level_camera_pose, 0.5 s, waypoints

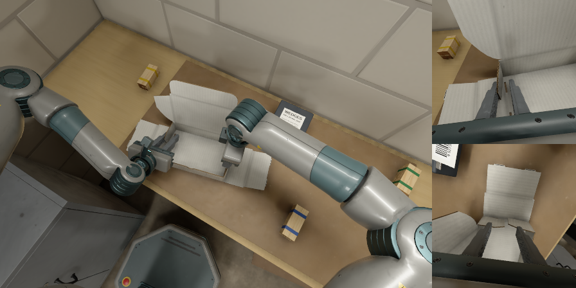R 33 676 223, -10 99 3, -29 0 -96, 59. L -170 729 308, 25 65 72, 94 0 -34, 25. Base. Camera 764, -1 93 36, 100 1 0
R508669306490599503471500404059 L458682327525565572594500466025 B500500500

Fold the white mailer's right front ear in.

R508672305490599503471499404061 L460678325523594524594484470033
